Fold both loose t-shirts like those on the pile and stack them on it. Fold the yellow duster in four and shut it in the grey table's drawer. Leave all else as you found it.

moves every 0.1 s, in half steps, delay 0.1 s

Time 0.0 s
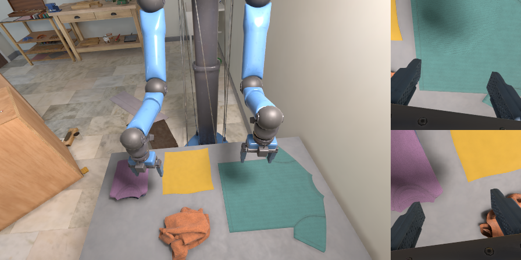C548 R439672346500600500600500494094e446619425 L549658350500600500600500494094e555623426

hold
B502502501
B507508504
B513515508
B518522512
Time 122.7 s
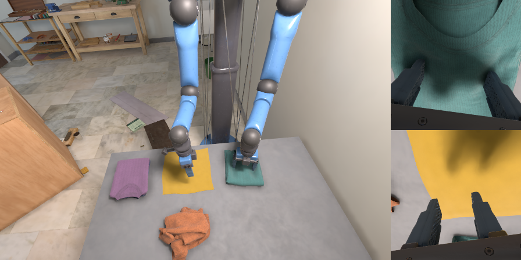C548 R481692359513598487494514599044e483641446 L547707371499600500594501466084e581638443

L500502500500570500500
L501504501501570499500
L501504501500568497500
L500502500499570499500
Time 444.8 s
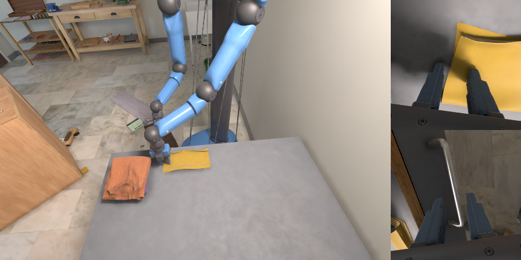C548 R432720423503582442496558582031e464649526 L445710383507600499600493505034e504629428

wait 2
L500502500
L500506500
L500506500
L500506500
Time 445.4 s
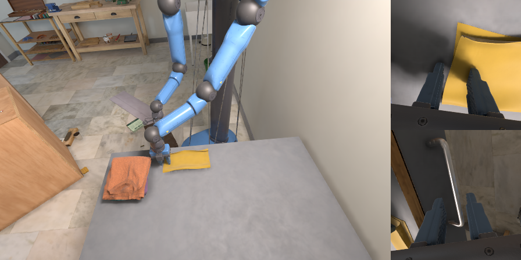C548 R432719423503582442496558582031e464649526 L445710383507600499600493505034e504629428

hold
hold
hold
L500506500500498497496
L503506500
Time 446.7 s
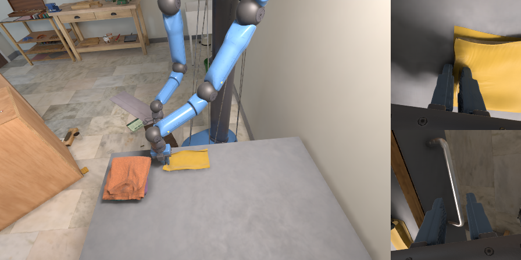C548 R432719423503582442496558582031e464649526 L447710383507600498600493506011e505630428

L507508502501500499496
L508508500
L507508502500500500495
L508506503
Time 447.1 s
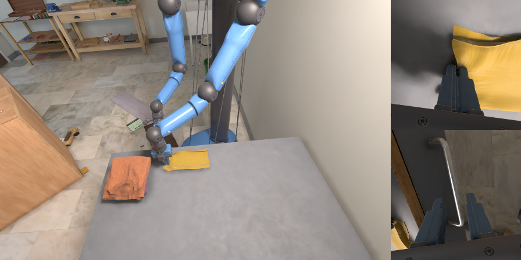C548 R432719423503582442496558582031e464649526 L447710383507600499600493506002e506630429

L510506502
L507508502
hold
hold
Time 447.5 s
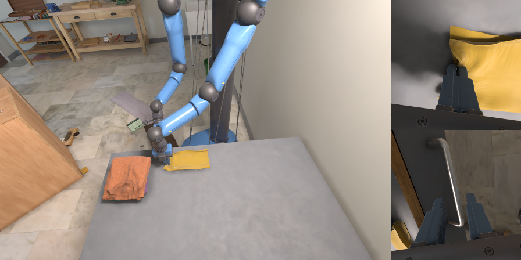C548 R432719423503582442496558582031e464649526 L448710383507600498600493506002e507631429

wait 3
L504506502
hold
hold
L503500500500500500500
L504498502
L504494502498502504500
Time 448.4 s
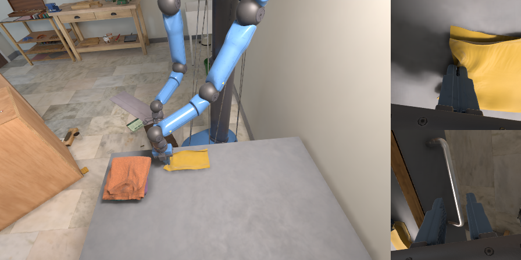C548 R432720423503582442496558582031e464649526 L449710383507600498600493506002e507632429

L504486502
L504486502498500504500
L500490500
L500496500
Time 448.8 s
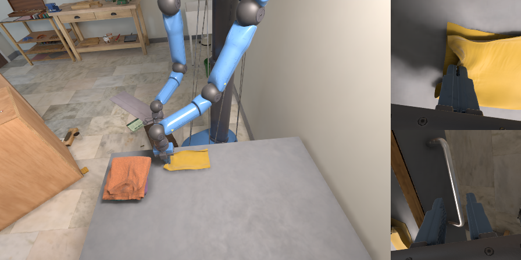C548 R432719423503582442496558582031e464649526 L449708383504600497600496506002e510634431

L500498500
hold
hold
L497508500501502499500
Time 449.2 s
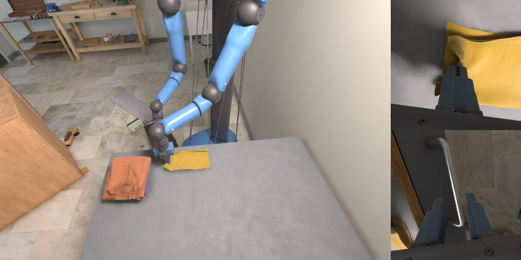C548 R432720423503582442496558582031e464649526 L449707383504600497600496506002e510634431

L494514500
L496510498501500499500
hold
hold
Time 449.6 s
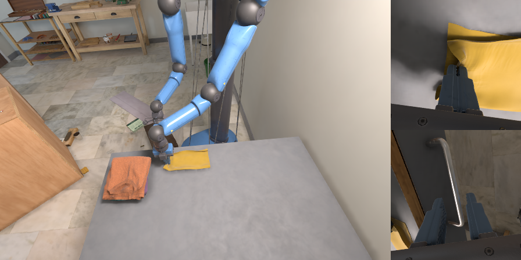C548 R432720423503582442496558582031e464649526 L449710383505600498600495505002e508633430

hold
hold
L501498501500500500510
L503500500500500500516
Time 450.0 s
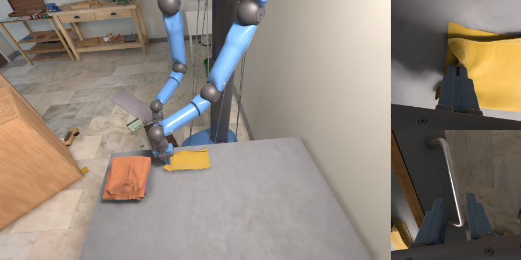C548 R432720423503582442496558582031e464649526 L449709383505600498600495505002e509633430

L503500500
L504500502500500500524
L504498502
L504498499500500500508
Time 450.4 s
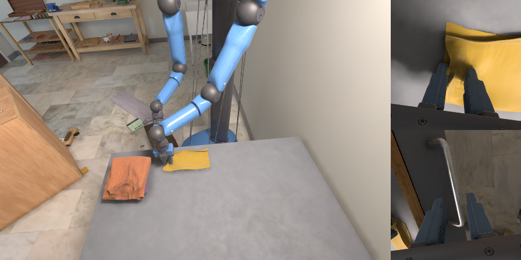C548 R432720423503582442496558582031e464649526 L450710383505600498600495505026e509633430

L504498499
L503500500
hold
hold
L504500499500498503500
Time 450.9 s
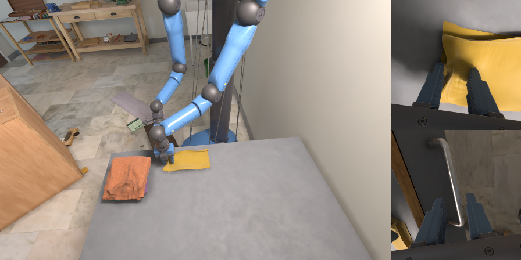C548 R432720423503582442496558582031e464649526 L450709383505600498600495505034e510634431

L507502499
L506502500500500503500
hold
hold
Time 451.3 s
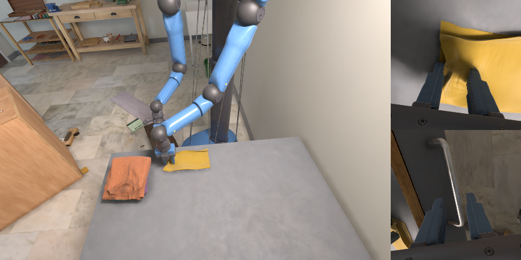C548 R432720423503582442496558582031e464649526 L451710383503600498600497506034e512635431

hold
hold
L501504501
L501506501
L500506500
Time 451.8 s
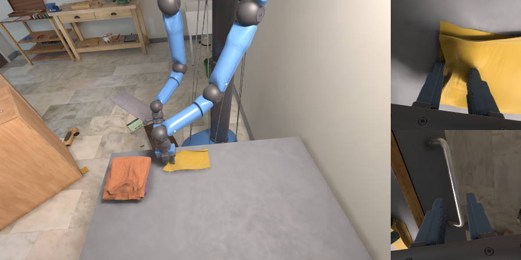C548 R432720423503582442496558582031e464649526 L451710383503600498600497506034e512635431

L500508500
hold
L501506501
hold
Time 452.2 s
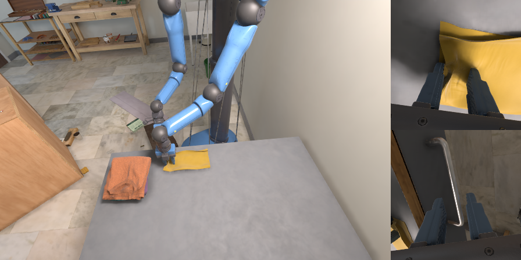C548 R432719423503582442496558582031e464649526 L451710383503600498600497506034e512635431

L503506500501500499494
hold
L506506500499500499490
hold
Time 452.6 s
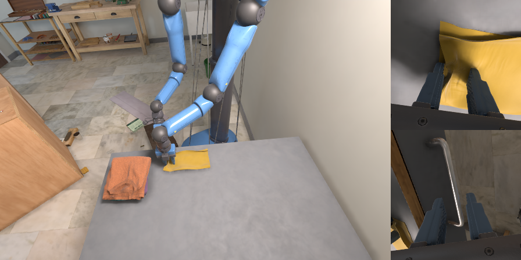C548 R432719423503582442496558582031e464649526 L451710383503600498600497506025e512635431

L507506502501500499495
L508506500
L510506502500500497496
hold
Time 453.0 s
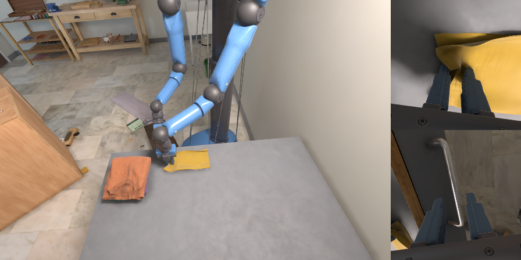C548 R432719423503582442496558582031e464649526 L452710383503600499600497506016e512635431

L507506502500500500495
L510508502
L510508502501500499497
L508508503500500497500
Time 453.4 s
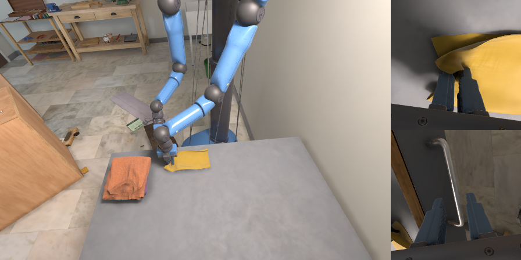C548 R432719423503582442496558582031e464649526 L453710383503600499600498506008e513636432

L507508502500500497497
L508508503
L510508502
hold
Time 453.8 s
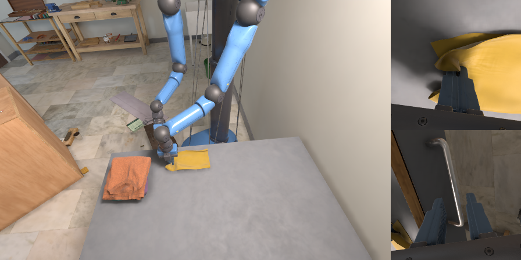C548 R432720423503582442496558582031e464649526 L454710383503600499600497506003e514636432

L507508502
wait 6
L504506502
hold
hold
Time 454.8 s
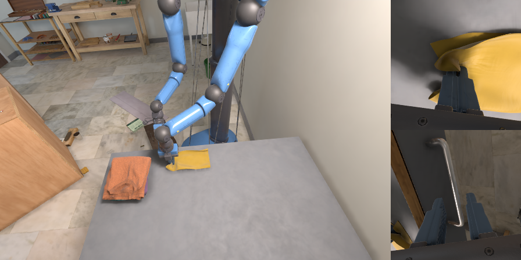C548 R432719423503582442496558582031e464649526 L454710383503600499600497506003e514636432

L503500500499500501500
L507498502
L507492502497500503500
L507484502497500503500
L507480502497500503500
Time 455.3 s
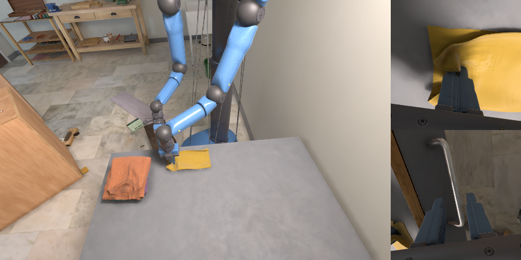C548 R432720423503582443496558582031e464649526 L456709383502600497600499506003e517638434

L507482502496500504500
L504488502
L503490500500500503500
hold
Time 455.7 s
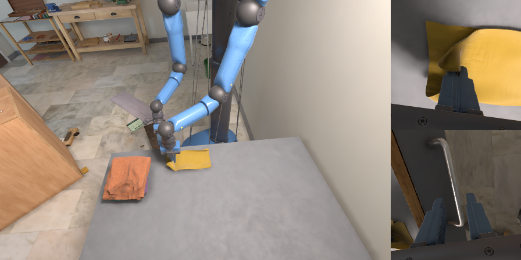C548 R432719423503582442496558582031e464649526 L457705384499600495600501506003e520640436

hold
hold
hold
R500488503503504497500 L503498500500500506500
R498474504506510492500 L506494500499502514500
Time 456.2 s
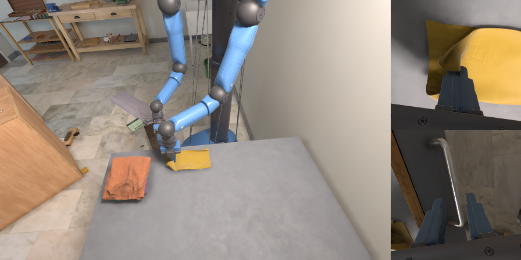C548 R432719423503582443496557582031e464649526 L457705384498600495600502506003e521641437

R498462507512516486500 L510492499499502520500
R500454508515518484500 L511490501499500525500
R500452506515520481500 L511490501500500530500
R501456504515522481500 L511490501500502530500
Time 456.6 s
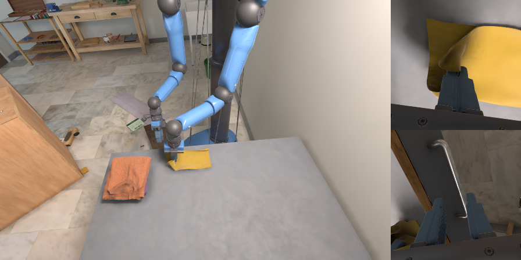C548 R432710425506586450512549586031e463649525 L459703384482598494598519505003e530644441

R501462501514522482500 L510492499498502528500
R501470501514520482500 L508494500500502527500
R501476499514524485500 L508498500500500524500
R503476495512526489500 L508498500500500521500
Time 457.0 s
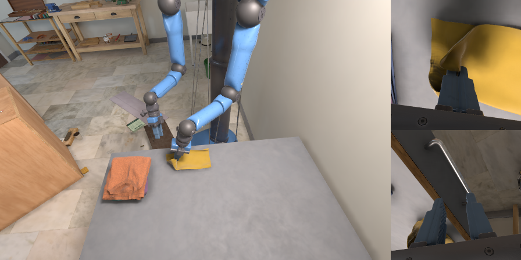C548 R432703425510590458533537587031e462649521 L461702384461592494592539503003e538647447

R508480490510528491500 L510498499502500520500
R506480486510528491500 L511498501502500520500
R508480482510528491500 L511500501499500520500
R511482479510528491500 L508500500499500520500
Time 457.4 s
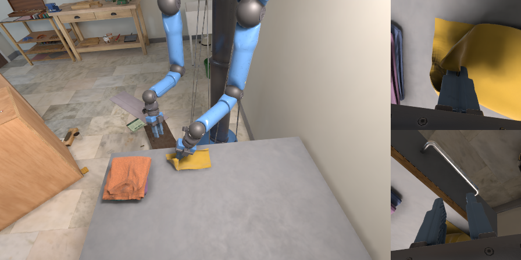C548 R433698423508593464553527580031e460649517 L463701384448585495585552504003e543648451

R514484477510528491500 L508498500502500520500
R514486474510526491500 L507498499502500520500
R514488474509526489500 L506498500500500518500
R514492474510528491500 L504498502500500518500
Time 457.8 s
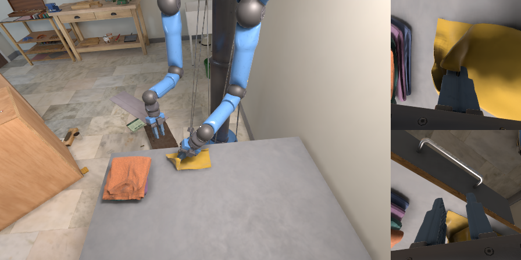C548 R436695417507595469570517569031e458648510 L465701384436576495576564504003e546648454

R514494474510528491500 L501496501500502518500
R513496472510528491500 L500498500500500518500
R513498472509528492500 L500498500499500511500
R513500472509528495500
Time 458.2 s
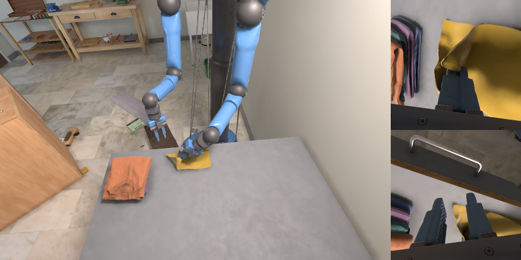C548 R439694412508597475585506553031e456646502 L465701384426567495567574504003e548649455

R513504472510530493500
R514504468510530493500
R514504468510528496500
R516506467510528496500
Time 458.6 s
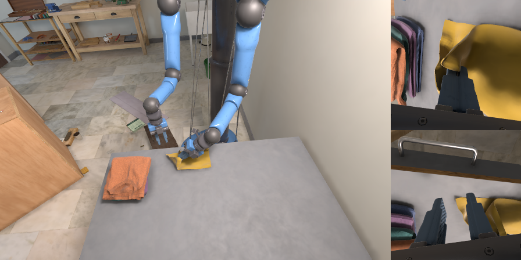C548 R442695405507598481595499533031e456644493 L465701384426567495567574503003e548649455

R515510465509528495500
R515512465509528495500
R511510471507524496500
R510506478504516496500
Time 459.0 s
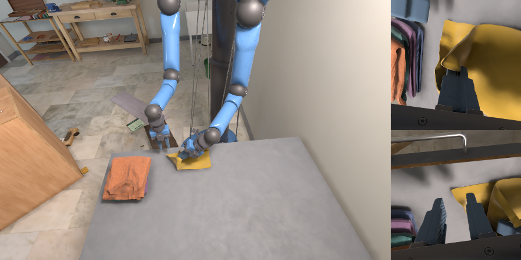C548 R446697397507599488599494510031e455640483 L465701384426567495567574503003e548649455

R506502489503508497500
hold
hold
hold
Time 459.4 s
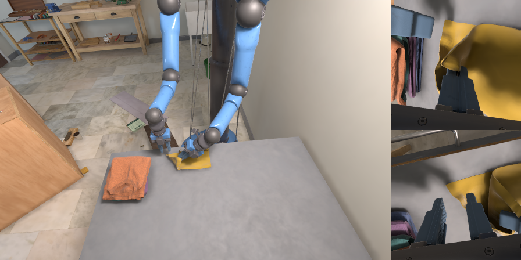C548 R447698395508599489600493506031e455639481 L465701384426567495567574503003e548649455

hold
hold
R500508494
R502516490501500501500
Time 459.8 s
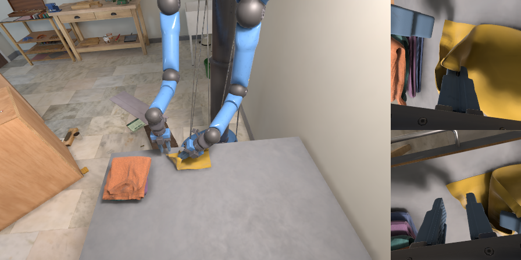C548 R447699395508599489600493506031e455639481 L465701384426567495567574503003e548649455

R504524486505500503500
R504530483507500502500
R502534485505500503500
R502534487507500505500
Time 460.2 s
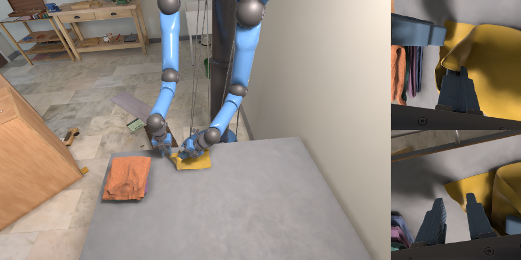C548 R447705392506600493600495506031e455635474 L465701384426567495567574503003e548649455

R503528492505500503500
R503520495504500502500
R501510499
R499502499
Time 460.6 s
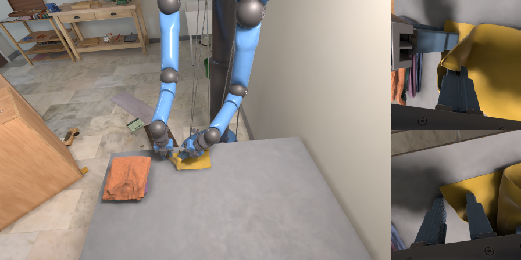C548 R448710390504600497600496506031e455632469 L465701384426567495567574503003e548649455

hold
hold
hold
R501502501
R501506501
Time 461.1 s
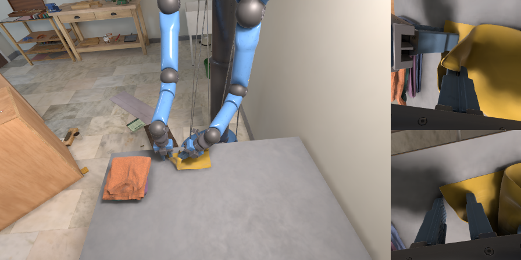C548 R448710390504600496600496506031e455632469 L465701384426567495567574503003e548649455

R500506500
R500508500
hold
R500508500500500500500
